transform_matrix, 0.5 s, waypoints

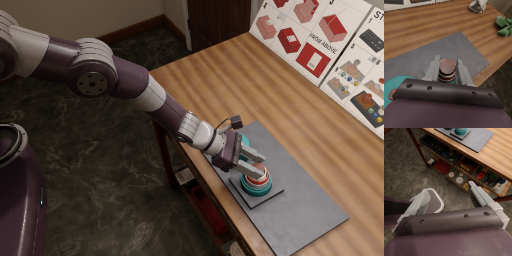R 265 -227 222, 41 60 -69, 88 -47 11, 94. L 626 138 108, 75 -34 -57, -41 -91 0, 38. Camera 419 -311 832, 7 65 -76, 98 -20 -8
right matrix: 0.254 0.877 0.408 0.265 0.645 -0.468 0.604 -0.227 0.720 0.110 -0.685 0.222; gripper: 0.094
left matrix: 0.519 -0.408 0.751 0.626 -0.230 -0.913 -0.338 0.138 0.823 0.003 -0.568 0.108; gripper: 0.038

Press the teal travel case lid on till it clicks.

right matrix: 0.254 0.877 0.408 0.265 0.646 -0.468 0.604 -0.227 0.720 0.111 -0.685 0.222
left matrix: 0.519 -0.408 0.751 0.626 -0.230 -0.913 -0.337 0.141 0.823 0.002 -0.568 0.114; gripper: 0.052
